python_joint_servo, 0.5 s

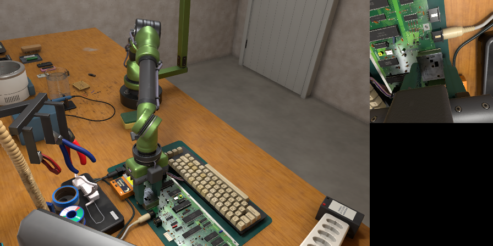R joints 23 56 -8 61 -14 75 -53, 502 -253 36, 0 0 -100, 3 -100 0, 40. Camera 1039 -550 669, -67 50 -55, 57 82 5
arm.servo_j([0.399, 0.976, -0.137, 1.062, -0.236, 1.306, -0.929])
arm.gripper.move(0.040)

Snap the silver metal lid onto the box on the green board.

arm.servo_j([0.401, 0.989, -0.133, 1.076, -0.225, 1.273, -0.919])
arm.gripper.move(0.000)
